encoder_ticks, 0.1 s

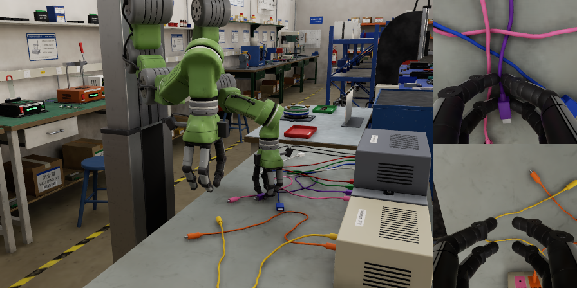R joints 41 -31 83 58 56 -144 -74, 359 -439 191, 0 0 -100, 0 100 0, 18, tips 18 -17 147, 18 17 147, -18 17 147, -18 -17 147. L joints -37 -24 60 51 33 -105 -147, 370 -20 14, 0 0 -100, 80 -60 0, 0, tips 18 2 146, 18 -14 146, -18 -13 145, -18 12 145. Torso joints 799. Base. Camera 723 -1170 487, -40 88 -25, 91 41 -2
2511,1697,2997,2711,2691,413,1204,18,18,-17,147,18,17,147,-18,17,147,-18,-17,147,1627,1774,2732,2628,2424,849,376,0,18,2,146,18,-14,146,-18,-13,145,-18,12,145,799,0,0,2048

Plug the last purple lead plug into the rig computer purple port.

2510,1698,2997,2710,2691,413,1205,18,19,-17,147,18,18,147,-18,17,147,-18,-17,147,1629,1776,2727,2628,2424,856,370,1,18,-27,125,18,29,116,-18,28,117,-18,-27,118,799,0,0,2048
